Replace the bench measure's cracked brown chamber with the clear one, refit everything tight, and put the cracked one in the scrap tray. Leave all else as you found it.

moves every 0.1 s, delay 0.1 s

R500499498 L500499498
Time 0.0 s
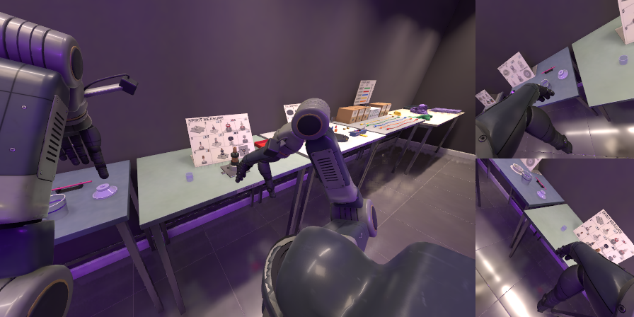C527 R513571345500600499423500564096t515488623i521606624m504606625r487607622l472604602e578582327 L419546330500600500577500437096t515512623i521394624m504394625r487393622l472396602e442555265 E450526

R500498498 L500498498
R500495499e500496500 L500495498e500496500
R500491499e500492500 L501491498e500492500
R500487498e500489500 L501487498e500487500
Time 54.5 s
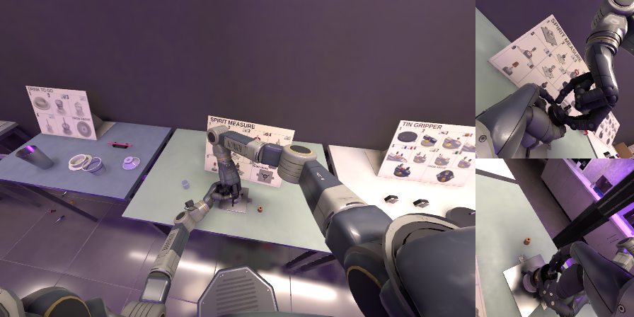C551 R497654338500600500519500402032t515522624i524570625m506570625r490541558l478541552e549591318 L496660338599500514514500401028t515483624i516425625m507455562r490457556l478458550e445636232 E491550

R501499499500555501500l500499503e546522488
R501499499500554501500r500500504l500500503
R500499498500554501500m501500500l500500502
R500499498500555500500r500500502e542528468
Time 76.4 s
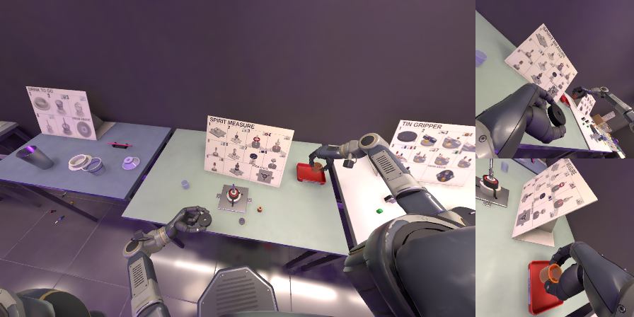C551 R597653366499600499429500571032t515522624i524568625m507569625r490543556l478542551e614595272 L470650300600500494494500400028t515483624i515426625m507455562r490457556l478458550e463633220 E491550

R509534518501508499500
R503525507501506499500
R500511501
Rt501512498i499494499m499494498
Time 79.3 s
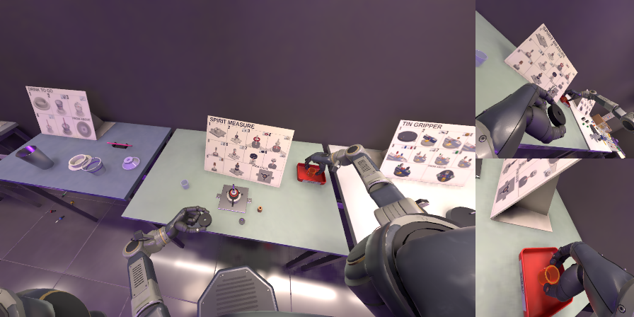C551 R600669373500600500437500578046t515514625i524576626m507576625r490542557l478541552e607600281 L471650300600500494494500400028t515483624i515426625m507455562r490457556l478458550e464633220 E491550

R487446482500499500500r500498507l501498505e522484475
R477452469l500499503e520489467
R469462460500499500500r500500503e515495462
R461473455500498500500r500500502l500500502e510500462
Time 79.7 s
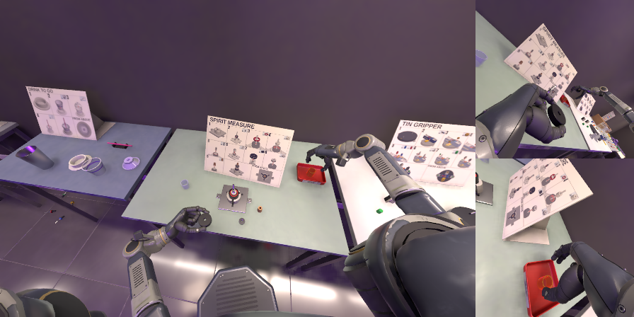C551 R593650364501600500437500577059t515510624i524584626m507584625r490540563l478540556e614596271 L470650300600500494494500400028t515483624i515426625m507455562r490457556l478458550e464633220 E491550

R456480456r500500502e506501467
R449484463499498501500r500500502e503501478
R443485471499498501500l501500502e500501493
R438488479499498501500e498502507
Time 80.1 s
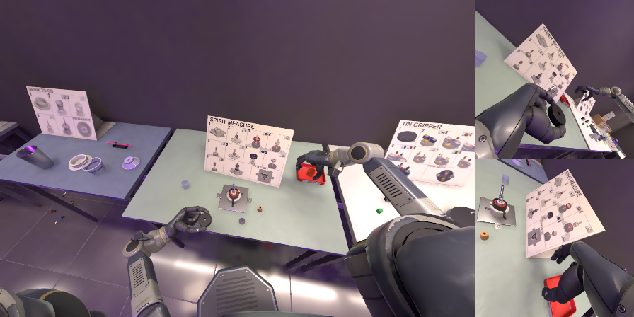C550 R573641347501600500435500576060t515509624i524584626m507584625r490540565l478540558e618596257 L471650301600500494494500400028t515483624i515426625m507455562r490457556l478458550e463633220 E491550

R436490486500498500500e496503520
R435491492500498500500e493503531
R435491495500498501500e488504540
R435492498500498501500e482505546
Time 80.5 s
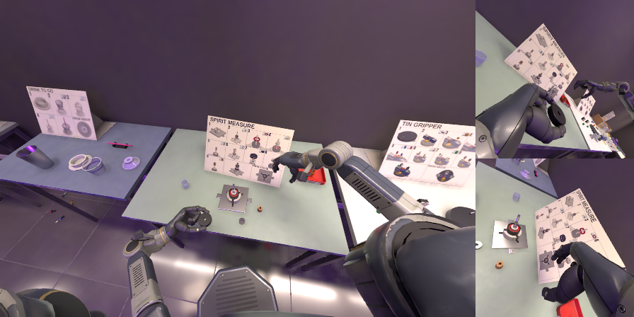C550 R546637342501600500433500574060t515509624i524584626m507584625r490541566l479539559e616597265 L471650301600500494494500400028t515483624i515426625m507455562r490457556l478458550e464633220 E491550

R435493500500498500500e476505550
R435494501e469504551
R436496502500499500500e464503550
R435498503500498501500e459501547
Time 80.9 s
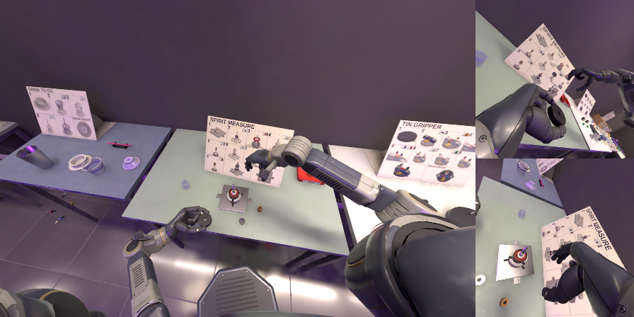C551 R517635342501600500431501572060t515509624i524584626m507584625r490541566l479539559e606598286 L471651300600500494494500400028t515483624i515426625m507455562r490457556l478458550e464633220 E491550

R435500504e454500543
R436503505501498500500e450499538
R436506506e447498533
R437509508501499501500e446496527
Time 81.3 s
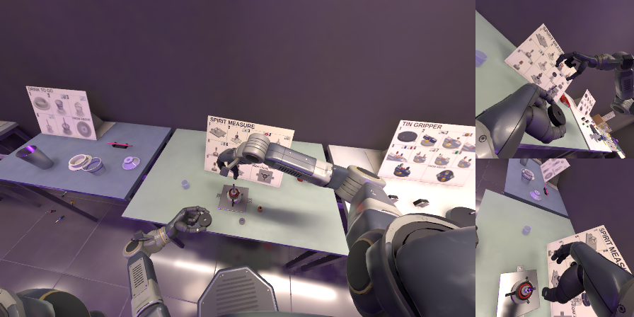C551 R489636345501600499429501570060t515509624i524584626m507584625r490541566l479539559e585598306 L471650300600500494494500400028t515483624i515426625m507455562r490457556l478458550e464633220 E491550

R438512510501498501500e445495521
R439515511e444496515
R440517512501498501500e443496509
R443522512e443497503
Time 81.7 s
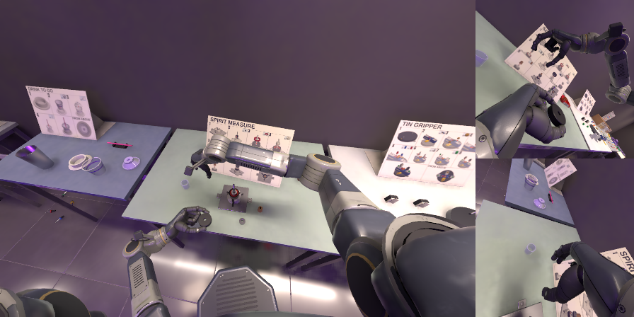C551 R461642349501600500427501569060t515509624i524584626m507584625r490541566l479539559e561596315 L471650300600500494494500400028t515483624i515426625m507455562r490457556l478458550e464633220 E491550

R446527511501499501500e444497498
R453535510501498501500e448500492
R463540509501498501500e453503486
R478539506
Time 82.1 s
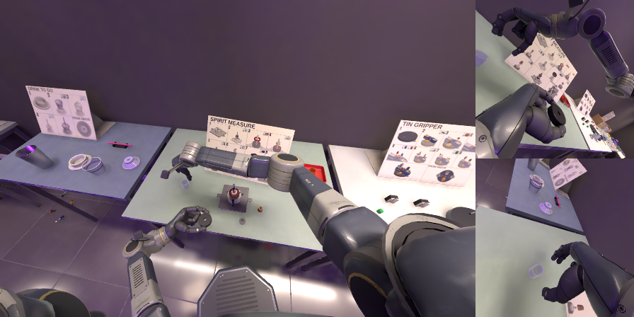C551 R439655354501600499425501566060t515509624i524584626m507584625r490541566l479539559e536594315 L471650300600499494494500400028t515483624i515426625m507455562r490457556l478458550e465633220 E491550

R491532504
R500518502
R503506501501500501500
hold
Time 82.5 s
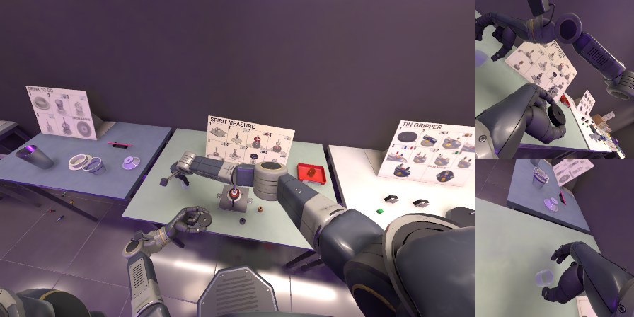C551 R434667355501600500425501566060t515509624i524584626m507584625r490541566l479539559e525597309 L471650300600499494494500400028t515483624i515426625m507455562r490457556l478458550e465633220 E491550

hold
hold
hold
R502499499
R503499499
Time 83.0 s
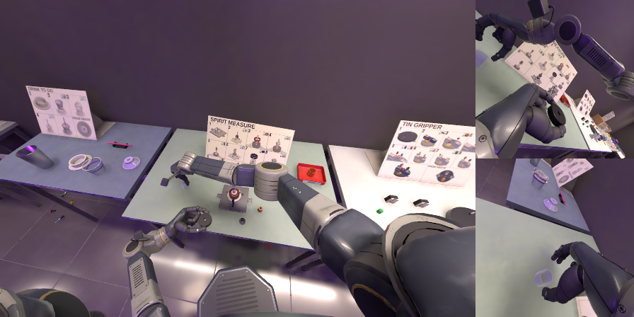C551 R434667355500600500425500566060t515509624i524584626m507584625r490541566l479539559e525597309 L471650300600499494494500400028t515483624i515426625m507455562r490457556l478458550e465633220 E491550

hold
hold
hold
R501506499t500505500i500495500m499495500
R502513499
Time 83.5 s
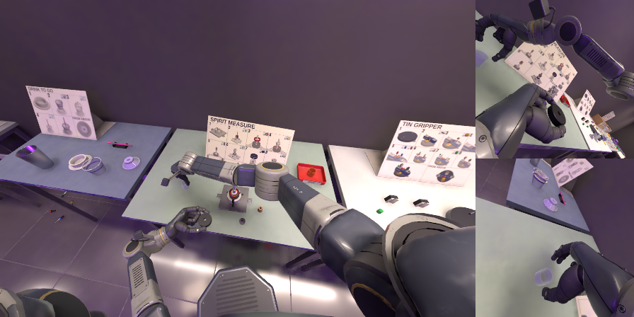C551 R435667355500600500425500566060t515509624i524584626m507584625r490541566l479539559e526597310 L471650300600499494494500400028t515483624i515426625m507455562r490457556l478458550e464633220 E491550

R502517498t500505500i500495500m500495500
R502516499t500504500i500495500m500495500
R501512499t500504500i500495500m500495500
R501507499t500504500i500494500m500495500
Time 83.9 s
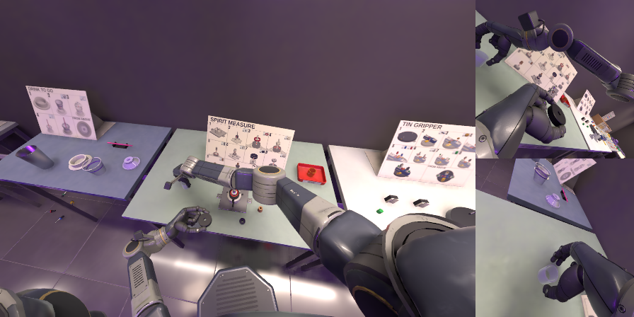C551 R435674355500600500425500566048t515515625i524578626m506578625r490541566l479539559e524600307 L471650300600499494494500400028t515483624i515426625m507455562r490457556l478458550e464633220 E491550

R501503499t500504500i500494500m500495500
Rt500504500i500494500m500495500
Rt500504500i500494500m500495500
Rt500505500i500494500m500495500
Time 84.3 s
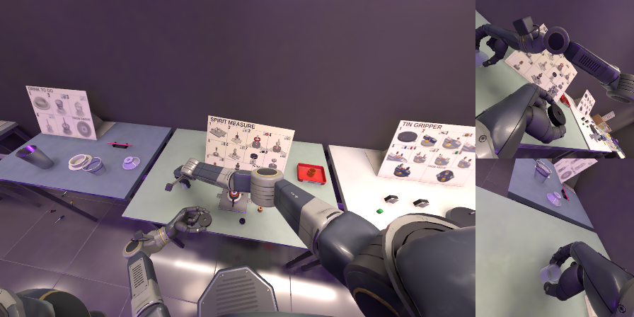C551 R435676355500600500425500566036t515520625i524570626m506571625r490541566l479539559e523600306 L471650300600499494494500400028t515483624i515426625m507455562r490457556l478458550e464633220 E491550

Rt500500499i499499500m500495500
Rt500505499i499497499m500499500
Rt501512498i499495498m500498499r500500498l500500498
R501497499t501517497i499492498m500496498r500500497
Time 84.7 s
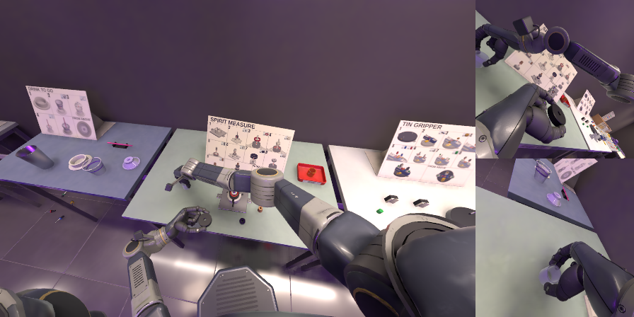C551 R435676355500600500425500566034t515519624i524568626m506568626r490541566l479539559e523600306 L471650300600499494494500400028t515483624i515426625m507455562r490457556l478458550e464633220 E491550

R501485499m500494498l501500497
R502469499t501515497i499491498m500493498r500500497
R504453499500499500500t502515497r500500497l501501498e519485517
R508442497500498500500l500500498e522481520
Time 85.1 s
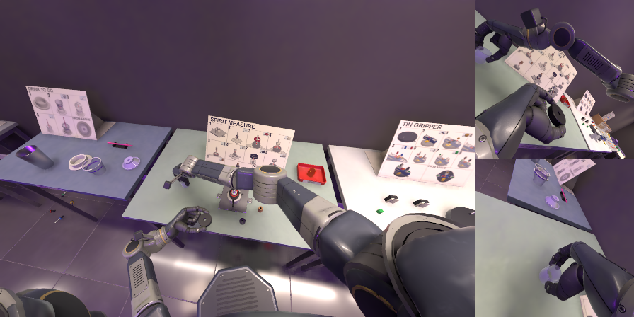C551 R435667355500600500425500566031t514522624i524567626m506568625r490540562l479540556e528597311 L471650300600499494494500400028t515483624i515426625m507455562r490457556l478458550e465633220 E491550

R515439495499496500500r500500497l500500498e527482518
R523441493499494500500e532485516
R536452490500491500500r500501497l500501498e543492512
R548465486500488499500e552498507
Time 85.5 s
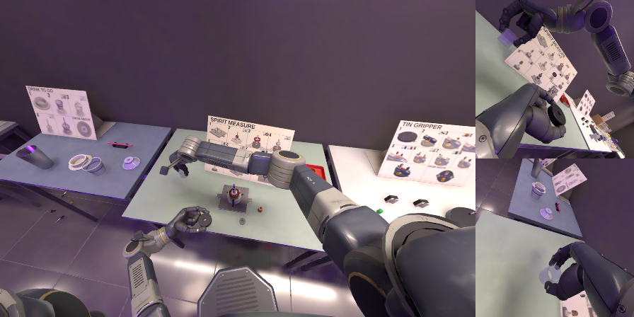C551 R441644353500600500421499562031t515521624i524567626m506568625r490540559l479540554e538592317 L471650300600499494494500400028t515483624i515426625m507455562r490457556l478458550e464633220 E491550

R557481484499486499500e557505499
R561494483499485500500r500501498l500501498e560510491
R562500482499484500500e559511484
R562501482499483499500e555510479
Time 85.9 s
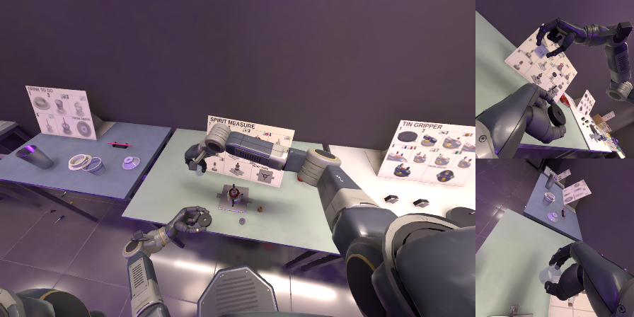C551 R464635347500600501411499545031t515521624i524567626m506568625r490541557l478541552e563593316 L471650300600499494494500400028t515483624i515426625m507455562r490457556l478458550e464633220 E491550

R560504482499483499500e550510475
R556508483499484499500e544510472
R543512487499486500500e530509476
R527516491499488500500e517508483
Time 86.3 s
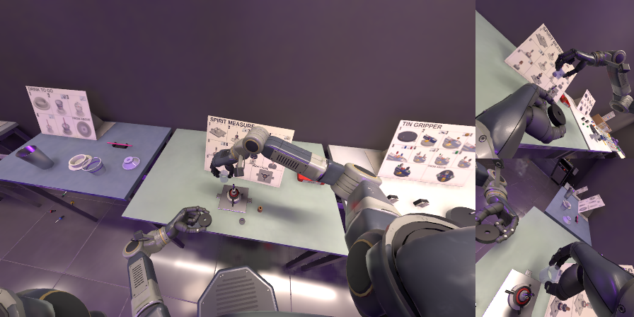C551 R490637340500600501402500522031t515521624i524567626m506568625r490542556l478542551e585598306 L471650300600500494494500400028t515483624i515426625m507455562r490457556l478458550e464633220 E491550

R513511496499493500500
hold
hold
hold
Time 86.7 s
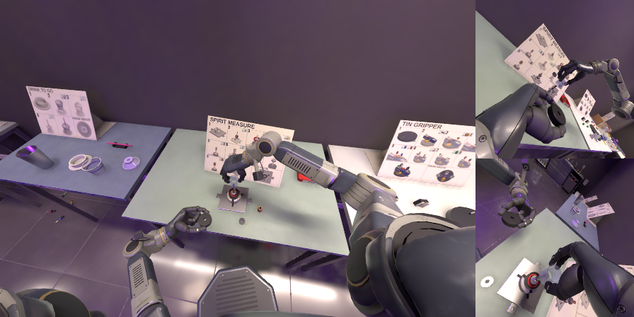C551 R497641338499600500401499511031t515521624i524567626m506568625r490542556l478542551e590601301 L471650300600500494494500400028t515483624i515426625m507455562r490457556l478458550e464633220 E491550

R500509499500500499500
R500520499
R499528499
R499531499t503516497m500493497r500501500
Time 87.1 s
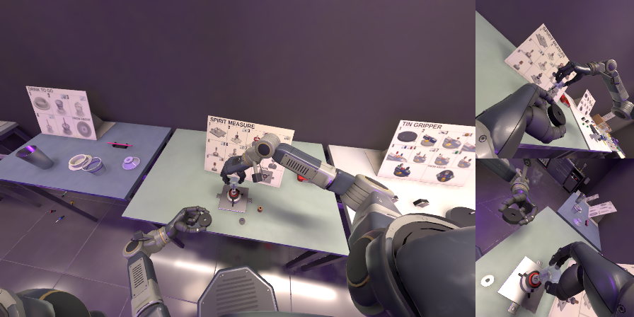C551 R497645338500600500401500511031t515521624i524567626m506568625r490542556l478542551e589602300 L471650300600500494494500400028t515483624i515426625m507455562r490457556l478458550e464633220 E491550

R499528499e497510494
R499521499e498506496
R499511499
R499503498
